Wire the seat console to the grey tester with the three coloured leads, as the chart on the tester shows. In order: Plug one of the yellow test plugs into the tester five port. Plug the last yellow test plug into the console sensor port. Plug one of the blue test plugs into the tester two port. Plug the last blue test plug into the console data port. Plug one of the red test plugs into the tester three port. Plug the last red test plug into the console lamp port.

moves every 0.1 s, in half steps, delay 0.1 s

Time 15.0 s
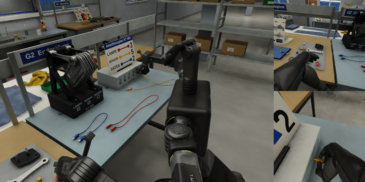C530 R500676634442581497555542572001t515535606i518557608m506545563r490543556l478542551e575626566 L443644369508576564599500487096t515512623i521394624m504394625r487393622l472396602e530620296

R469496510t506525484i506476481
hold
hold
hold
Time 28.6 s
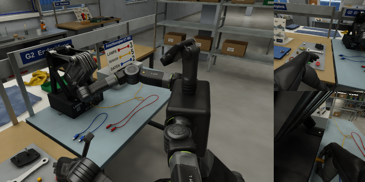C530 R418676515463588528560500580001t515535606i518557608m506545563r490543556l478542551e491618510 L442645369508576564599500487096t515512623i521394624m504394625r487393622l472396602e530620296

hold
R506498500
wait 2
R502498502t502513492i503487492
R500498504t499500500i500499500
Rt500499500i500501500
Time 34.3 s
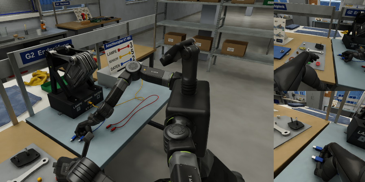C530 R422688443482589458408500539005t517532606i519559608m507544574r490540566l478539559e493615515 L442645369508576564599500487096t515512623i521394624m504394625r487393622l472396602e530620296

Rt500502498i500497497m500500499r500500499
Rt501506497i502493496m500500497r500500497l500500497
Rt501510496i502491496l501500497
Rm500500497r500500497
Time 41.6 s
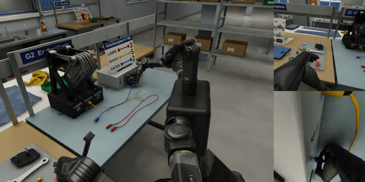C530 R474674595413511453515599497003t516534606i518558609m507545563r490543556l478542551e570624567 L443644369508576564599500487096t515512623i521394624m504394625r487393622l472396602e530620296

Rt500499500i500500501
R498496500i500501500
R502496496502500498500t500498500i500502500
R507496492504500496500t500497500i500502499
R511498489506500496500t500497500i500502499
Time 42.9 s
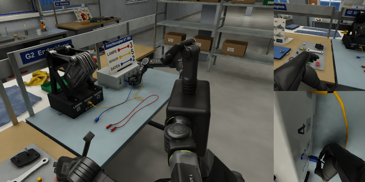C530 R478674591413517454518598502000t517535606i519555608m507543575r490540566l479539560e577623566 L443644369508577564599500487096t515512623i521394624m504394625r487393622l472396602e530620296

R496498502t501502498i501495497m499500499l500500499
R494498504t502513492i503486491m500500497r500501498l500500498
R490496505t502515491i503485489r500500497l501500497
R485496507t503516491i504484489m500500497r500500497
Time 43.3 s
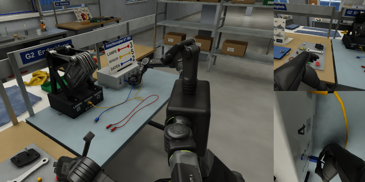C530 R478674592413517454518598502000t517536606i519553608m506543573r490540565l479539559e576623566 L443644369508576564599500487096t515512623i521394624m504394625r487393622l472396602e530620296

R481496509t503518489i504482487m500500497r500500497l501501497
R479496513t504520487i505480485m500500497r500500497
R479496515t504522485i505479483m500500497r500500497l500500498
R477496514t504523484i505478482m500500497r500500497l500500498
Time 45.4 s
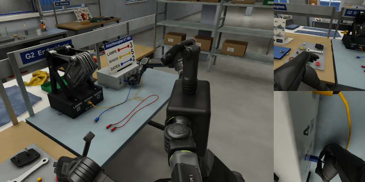C530 R477674592413517454518598502003t516534605i518561607m507543570r490540564l479539558e574623567 L443644369508576564599500487096t515512623i521394624m504394625r487393622l472396602e530620296

Rt502494502i500502500m500500502l500500501
R510492503504496502500i500499500m499500504
R534478504514488507500t503496502
R548472497523478512500t500501500
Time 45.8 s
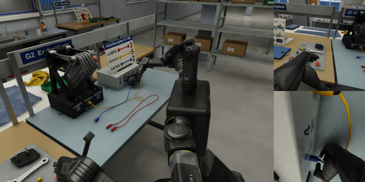C530 R479673593414517452517598505010t518529607i518563608m506543574r490540566l479539559e577623566 L443645369508577564599500487096t515512623i521394624m504394625r487393622l472396602e530620296

R541470481535470518500t499502499
R521472459541464523500t499503499
R506476440544462525500
R491478423544464525500t500497500i500503500
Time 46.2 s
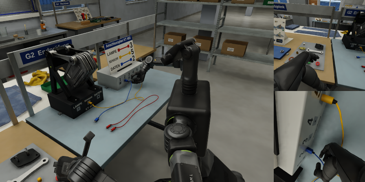C530 R485668586424520439499595532007t517531606i518563608m506543574r490540566l479539559e588624565 L443644369508577564599500487096t515512623i521394624m504394625r487393622l472396602e530620296

R480480406544464525500
R467484392542464525500
R458488381542462525500
R448494376541464523500
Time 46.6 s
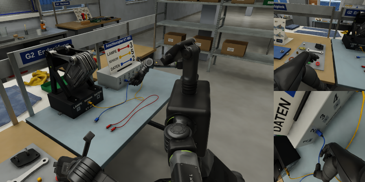C530 R480665566436528429474580554012t517528606i518566608m506543575r490540566l479539559e593624563 L443644369508577564599500487096t515512623i521394624m504394625r487393622l472396602e530620296

R441496372539464523500
R436500373535464518500
R434504373535464516500e433488516
R432506375535466516500e415482514
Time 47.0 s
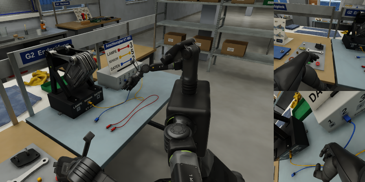C530 R469666542450539423451560563012t517528606i518566608m506543575r490540566l479539559e584623565 L443644369508577564599500487096t515512623i521394624m504394625r487393622l472396602e530620296

R430508375537466517500e399478509
R428514379537466515500e389478505
R426516379539464513500e376480496
R426520381539464515500e369482485
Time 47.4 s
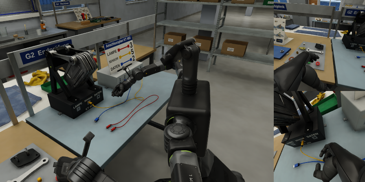C530 R456669518463554424431539561012t517528606i518566608m506543575r490540566l479539559e563619566 L443645369508577564599500487096t515512623i521394624m504394625r487393622l472396602e530620296

R428522385541464515500
R433530391543462517500
R440530404545462519500
R455530429541466517500
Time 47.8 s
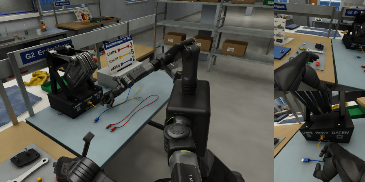C530 R443675497475571434414515549012t517528606i518566608m506543575r490540566l479539559e539618561 L442645369508576564599500487096t515512623i521394624m504394625r487393622l472396602e530620296

R471526454533472514500
R486518477521480511500
R497512492512488507500
hold
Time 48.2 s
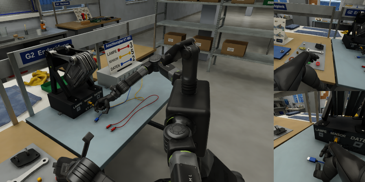C530 R439679491479580443407501536012t517528606i518566608m506543575r490540566l479539559e531619557 L442645369508576564599500487096t515512623i521394624m504394625r487393622l472396602e530620296

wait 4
R502498502
hold
hold
R492502493506500498500
R483510483510500497500
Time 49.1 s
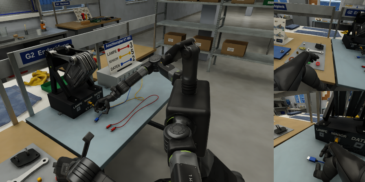C530 R439679491479580444407501536012t517528606i518566608m506543575r490540566l479539559e530619557 L442645369508576564599500487096t515512623i521394624m504394625r487393622l472396602e530620296

R476520472516500495500e448490468
R476528470518500493500
R482532477518500493500
R489530485516502495500t500503500i500497500
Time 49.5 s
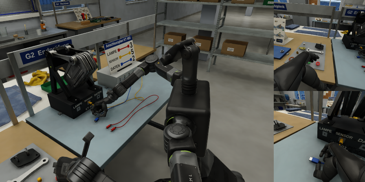C530 R435684486482586453407500536012t517528606i518566608m506543575r490540566l479539559e521618551 L442645369508576564599500487096t515512623i521394624m504394625r487393622l472396602e530620296

R496524496510502497500t500505500i500495500
R500516498i500495500
Rt500503500i501494500
Ri501494500
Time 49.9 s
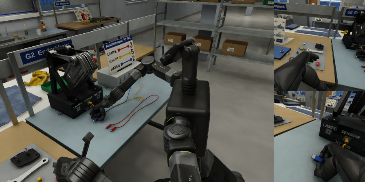C530 R434688485484589458407500537006t518532606i518562608m506543574r490540566l479539559e518619549 L442645369508576564599500487096t515512623i521394624m504394625r487393622l472396602e530620296

Rt500498499i500499499
Rt500503498i500495497m500500499r500500499l500500499
Rt501508496i502491495m501500497r500500497l501500497
Rt501511496i502489495
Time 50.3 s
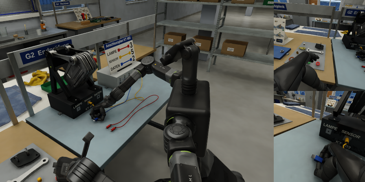C530 R434688485484589458407500537005t518532606i518559607m506543574r490540565l479539559e518619549 L442645369508576564599500487096t515512623i521394624m504394625r487393622l472396602e530620296

Rt501508497i502492496m500500497r500500497l501501497
Rt500505499i500494498m500500497r500500497l501501497
Rt500503499i500495499m500500497
Rt500504498i500495498m500500497r500500497l500500498
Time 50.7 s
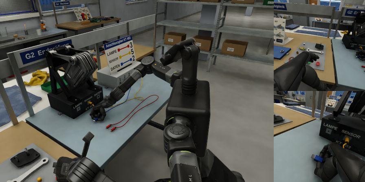C530 R434688485484589458407500537003t518533606i518559608m506543570r490540561l479540555e518619549 L442645369508576564599500487096t515512623i521394624m504394625r487393622l472396602e530620296

Rt500505497i501494497m500500497l500500498
Rt500506497i501493496m500500497r500501497
Rt501507497i502492496m500500497l500501498
R502484504500504500500t501509496i502490495m500500497
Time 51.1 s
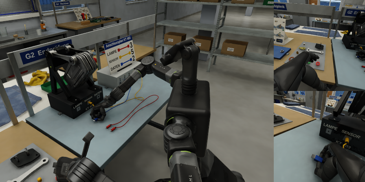C530 R434688485483589458407500536003t518533606i518559608m507543565r490541558l479540552e518619549 L442645369508576564599500487096t515512623i521394624m504394625r487393622l472396602e530620296

R506452506500512500500m500501498r499501499
R511430509498526502500t500508496i501491495l500501499
R517432513498542502500t500504498i501494497m500501499r500501499
R523446520496554504500i501495498m500501499r500501499
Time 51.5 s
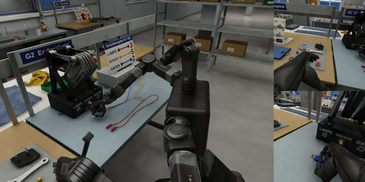C530 R435679486477589460414500550004t518533606i518559608m507544563r490541557l478541551e520615550 L442645369508576564599500487096t515512623i521394624m504394625r487393622l472396602e530620296

R522456528494558506500t500505498i501494497r500502499e498484496
R526464534493558508500t501506497i502492496
R527470540495558508500t501507496i502491495
R529478544495558508500t501508496i502490495
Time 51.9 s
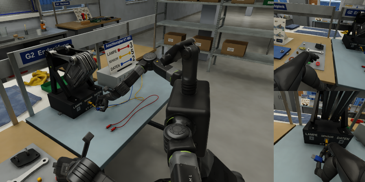C530 R439671492459586469439499579004t518533606i519559608m507545562r490543556l478542551e520613550 L442645369508576564599500487096t515512623i521394624m504394625r487393622l472396602e530620296

R527484550498560506500t501509495i501490494
R524492554500560504500
R522496560502560500500
R518504561502560496500
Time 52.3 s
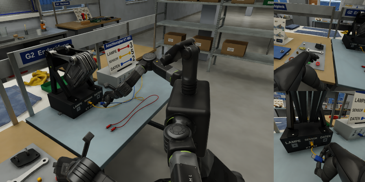C530 R444669503448584487473498596004t518533606i518559608m507545562r490543556l478542551e518613548 L442645369508576564599500487096t515512623i521394624m504394625r487393622l472396602e530620296

R514508565502560494500
R508514565501560492500
R500516564501558490500e475502478
R490522561499558490500t501507497i502491496e468488468
